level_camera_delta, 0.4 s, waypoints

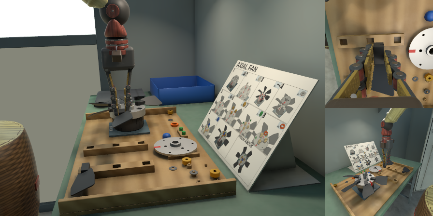R -132 230 823, -1 100 3, 99 0 17, 19. Base. Camera 387, -1 28 96, 100 3 0

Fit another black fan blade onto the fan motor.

R499475631497500500492 B500500500
